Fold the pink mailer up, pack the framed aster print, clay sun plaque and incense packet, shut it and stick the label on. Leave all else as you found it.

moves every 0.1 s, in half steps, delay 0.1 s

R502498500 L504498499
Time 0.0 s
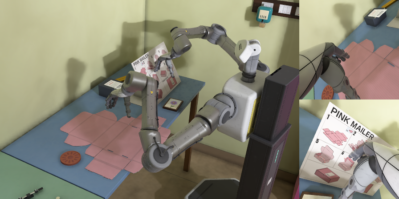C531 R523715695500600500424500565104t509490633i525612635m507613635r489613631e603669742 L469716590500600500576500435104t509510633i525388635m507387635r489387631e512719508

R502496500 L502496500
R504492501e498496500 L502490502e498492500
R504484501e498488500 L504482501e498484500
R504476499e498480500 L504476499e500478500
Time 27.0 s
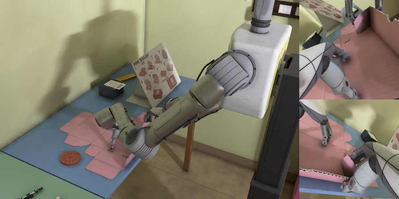C531 R507750603486599507430485570051t513515634i525584636m506581635r489582632e609705624 L465758585499600503470503405099t509507634i525392635m506391635r489391631e496686488

R497502495499486498500t500502500m500495500r500495500
R498502494499486498500i500499500m500498500
R497502492499486498500t501517497i499490499m500497499
R497502492497486499500t503534490i499480496m500493497
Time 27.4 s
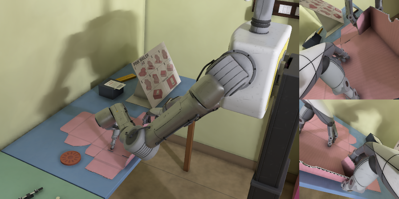C531 R506750601486599505423486562045t513519634i525584635m506577635r489577632e609703628 L465758585499600503470503405099t509507634i525392635m506391635r489391631e496686488

R496502493497488499500t505544483i498474493m500489496
R495500496499488498500t502533486
R495500496499488498500t500523490i499484495m500489498r500497500
R498500494500490500500t499519492i499482494m500491499r500494500
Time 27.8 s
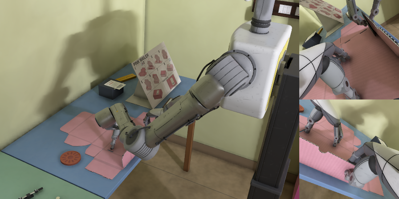C531 R507750599486599503418487555004t519547628i523565632m506569632r489577632e609702631 L465758585499600503470503405099t509507634i525392635m506391635r489391631e496686488

R502500492501492502500t499520491i499480493m500491498r500491500
R502502489499492503500t499523489i498479492m499490497r500491500 Lm498499501
R499506488498494501500t499525488m499490496r500493500
R498506489500496500500t499524489m500491497r500495500
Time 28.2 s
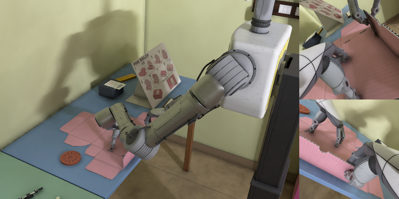C531 R508750599485599503414486549002t518546629i524564633m506563633r489568632e611701633 L465758585499600503470503405100t509508633i525392635m506392635r489391631e496686488

Rt498522490i499482493
Rt497519492i499483494m500492497
Rt495515493i500489496m499494497
Rt494512495i499491497m499495498 Lt503483503
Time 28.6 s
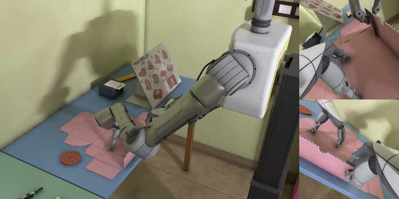C531 R508750599484599503413485548002t518545631i524564634m507562633r489563632e611701633 L465759585499600503470503405100t509508633i525392635m506392635r489391631e496686488

Rt493509497i500493498m500496498
Rt493507498
Rt495505498i500495498m500498499
R492506496t499502499i500499499m500499500
